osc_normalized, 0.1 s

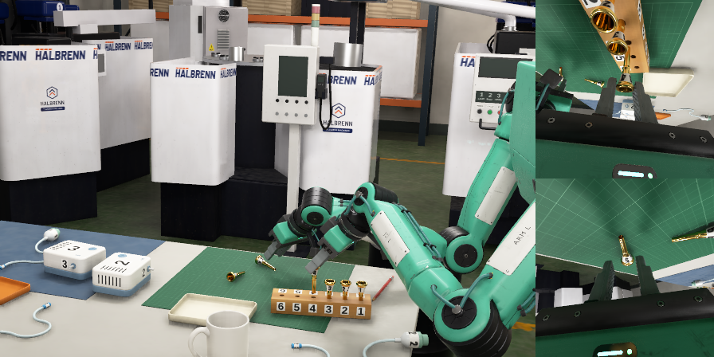R 686 -215 47, 51 -43 -75, 65 76 1, 30. L 573 27 114, 57 -25 -78, 39 92 -1, 23. Base. Camera 528 1440 647, 11 -97 -24, -99 -12 3

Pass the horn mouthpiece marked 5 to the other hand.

[0.000, 0.000, 0.000, 0.000, 0.000, 0.000, 0.45, 0.000, 0.000, 0.000, 0.000, 0.000, 0.000, 1.00, 0.000, 0.000, 0.000]
